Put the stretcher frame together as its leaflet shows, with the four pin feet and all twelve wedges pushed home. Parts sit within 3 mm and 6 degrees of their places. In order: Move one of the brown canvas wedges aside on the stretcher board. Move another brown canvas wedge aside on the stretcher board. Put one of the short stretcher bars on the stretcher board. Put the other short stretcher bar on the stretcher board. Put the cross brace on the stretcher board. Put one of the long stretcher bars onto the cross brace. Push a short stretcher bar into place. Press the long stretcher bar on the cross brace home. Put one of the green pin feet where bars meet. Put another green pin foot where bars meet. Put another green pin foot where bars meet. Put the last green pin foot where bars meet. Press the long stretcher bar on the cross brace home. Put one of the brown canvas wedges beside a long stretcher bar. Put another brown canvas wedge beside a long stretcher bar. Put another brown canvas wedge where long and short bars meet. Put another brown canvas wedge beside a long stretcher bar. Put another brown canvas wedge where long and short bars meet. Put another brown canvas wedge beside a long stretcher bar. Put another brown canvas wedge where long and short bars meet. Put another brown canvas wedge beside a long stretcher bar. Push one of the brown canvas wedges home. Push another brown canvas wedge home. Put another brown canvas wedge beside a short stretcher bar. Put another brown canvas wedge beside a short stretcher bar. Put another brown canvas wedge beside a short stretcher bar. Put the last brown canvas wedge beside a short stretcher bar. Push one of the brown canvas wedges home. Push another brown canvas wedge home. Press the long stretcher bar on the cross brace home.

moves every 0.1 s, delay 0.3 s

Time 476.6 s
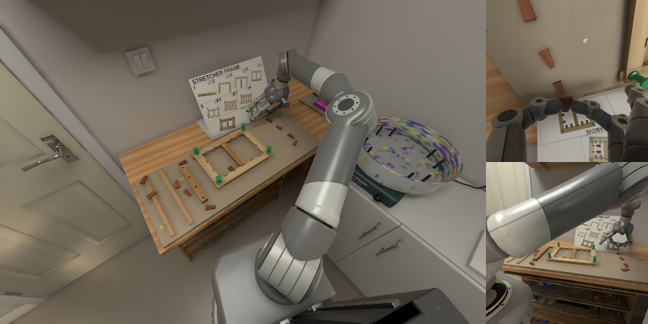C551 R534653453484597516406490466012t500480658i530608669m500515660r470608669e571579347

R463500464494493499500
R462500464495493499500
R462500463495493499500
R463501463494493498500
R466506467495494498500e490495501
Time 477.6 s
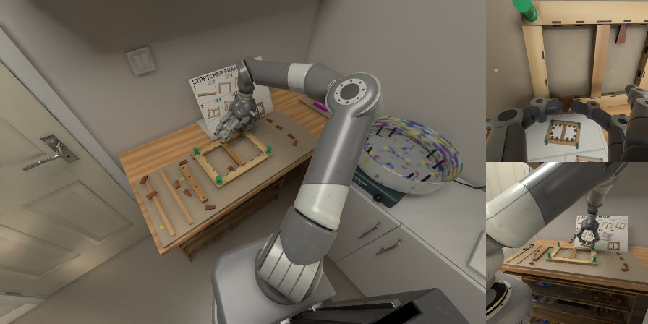C551 R496655414489599495417488446012t500480658i530608669m500515660r470608669e563565342

R496510496499500500500
R498505498
hold
hold
hold
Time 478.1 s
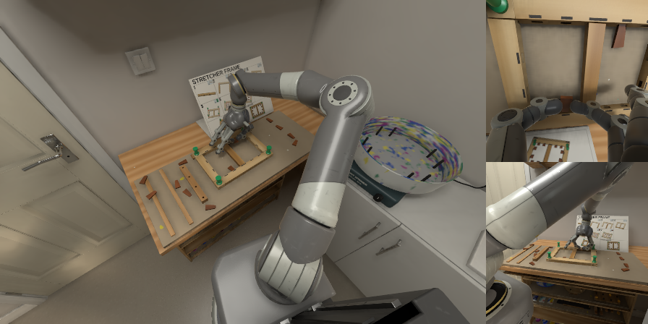C551 R492663410490599493418488444012t500480658i530608669m500515660r470608669e562568344

hold
R500502501500498500500
R499504502500496500500
R498506503500496500500
R497506504501497500500
R496504505501498500500
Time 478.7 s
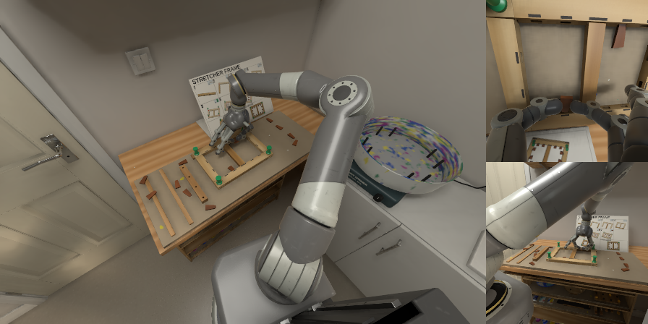C551 R492663410490599493419487443012t500480658i530608669m500515660r470608669e562568345

R496502505500499500500
R497502505
R498501503
R499500502
hold
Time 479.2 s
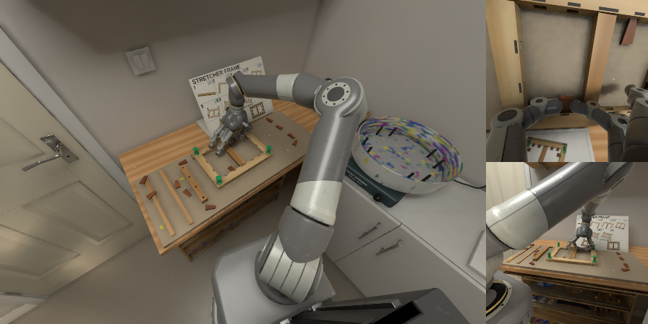C551 R490666412490599492422488439012t500480658i530608669m500515660r470608669e560570347

hold
hold
Rt500502498
Rt500501499m500498499
R500499500t500499500m500501500
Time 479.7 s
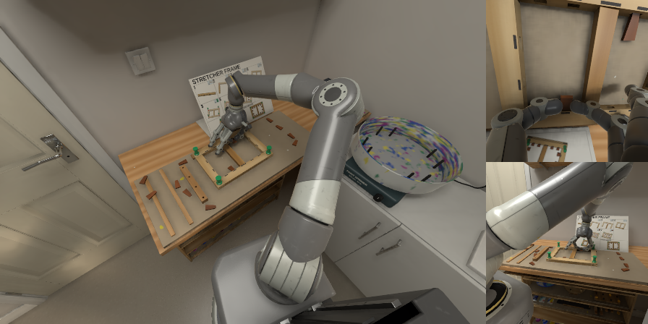C551 R489666413490599492422488439012t500480658i530608669m500515660r470608669e559571348

R500498500t500498500m500502500
R500498500t500497500m500503500
R501497501t500495500i500507496m500507500r500507496
R503495502i500511493r500511493
R507487505501500501500i500512491m500504500r500512491
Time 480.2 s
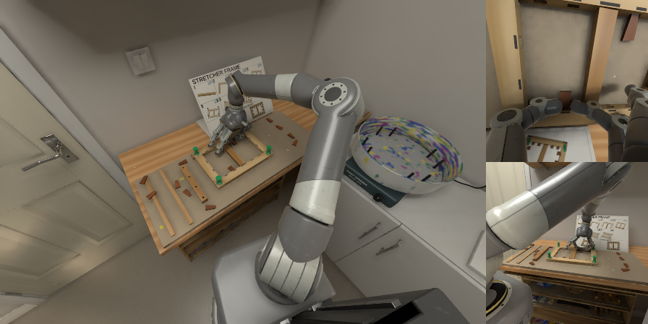C551 R489665413490599492422488439015t500479658i530608669m500517660r470608669e559571347

R511480509502499501500t500499500i500508493r500508493
R518478515502499501500i500506495r500506495e508497495
R525481521503499502500
R533489528504498503500
R539495532505498503500
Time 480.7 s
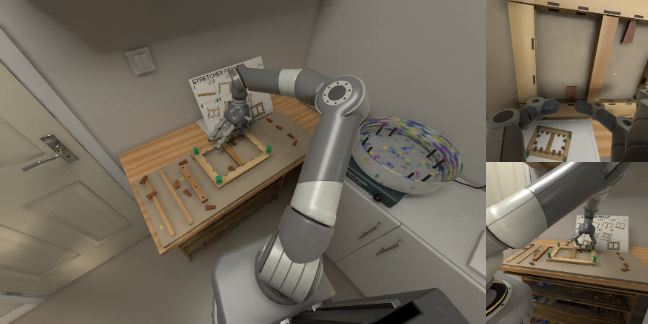C551 R493659417489599494422488438024t500475658i530622659m500523660r470622659e560569346

R542499535505498504500
R542500536506498504500e516517503
R543500537506499504500e514519504
R542501536506499503500e511519505
R539504533506498503500
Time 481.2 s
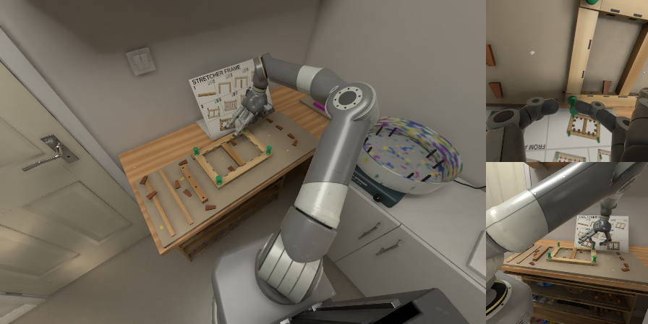C551 R515655436482598503426488434025t500475658i530624657m500523660r470624657e569574345

R535508530505498503500
R527514524504499502500
R519519517504500502500
R512517510503500501500
R508512506
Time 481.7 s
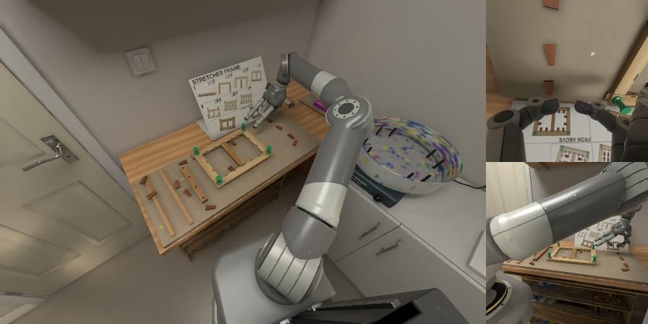C551 R535658453476596510429489431025t500475658i530624657m500523660r470624657e572585349

R503506503
R500503501
hold
R500500500
hold
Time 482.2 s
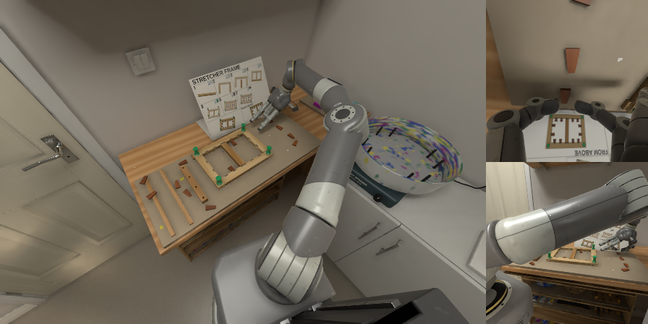C551 R539664456475596512429490430025t500475658i530624657m500523660r470624657e574590351

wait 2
R500502500
R500506500
R499511500
R499513500500501500500
R500509500
R501504500
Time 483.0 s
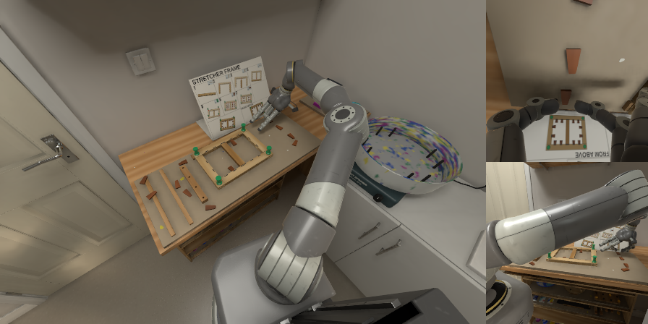C551 R539665457475596513429491430025t500475658i530624657m500523660r470624657e574590351

R500502500
hold
hold
Rt500505500m500495500
hold
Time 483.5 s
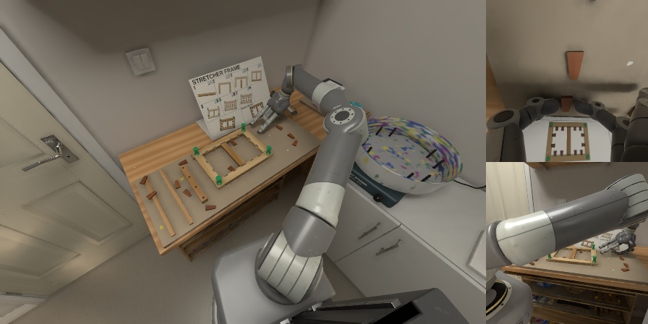C551 R539669457475596513428491431025t500475658i530624657m500523660r470624657e574592351

Rt500505500m500495500
Rt500504500m500495500
Rt500503500m500495500
Rt500503500m500495500
Rt500500499m500498498
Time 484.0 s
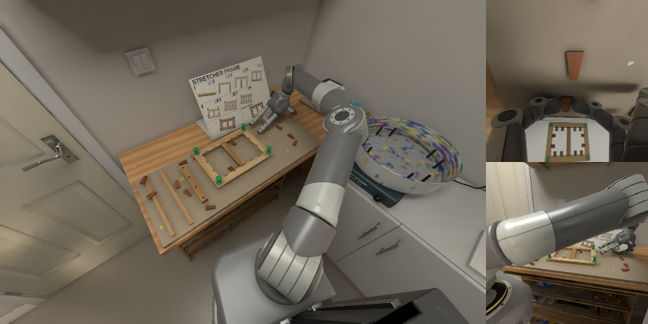C551 R539669457475596513428491431013t500480658i530624657m500517660r470624657e574592351

Rt500501498i500497502m500496497r500497503
R500500500i500495505r500495505
Rt500503498i500494505m500495498r500493505
Ri500492506r500495504
Rt500503499i500493505r500494505
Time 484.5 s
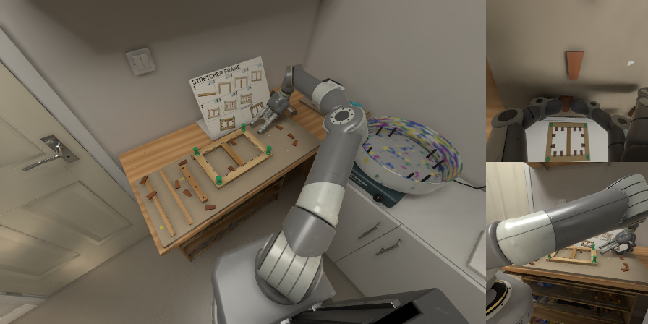C551 R539669457475596513428491431012t500480658i530622659m500515660r470623659e574592351

Ri500494504r500492506
Ri500494504r500496503
R499497499r500500499
R498493497r500500499
R494484494i500498501r500498501e502492496
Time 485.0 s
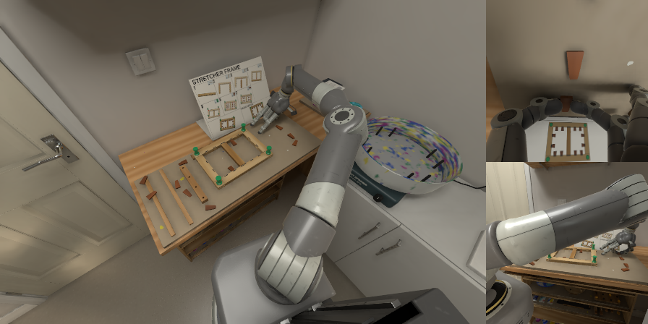C551 R539669457475596513428491431012t500480658i530611667m500515660r470611668e574592351

R490475491499500500500r500496503e500487494
R487468488499500499500e497480493
R484467486498501499500
R479472481498501499500
R473480476497500498500
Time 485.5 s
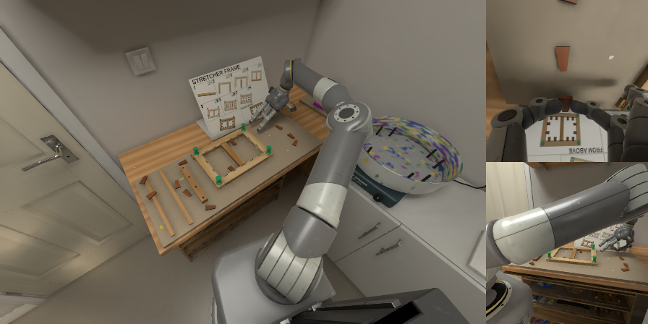C551 R535661454475596512428490431012t500480658i530608669m500515660r470610668e575588349

R467489471497500498500
R462496468496501498500e497483491
R462499466496501498500e496485493
R461500466496501498500e493485493
R461500465496501498500e491486494
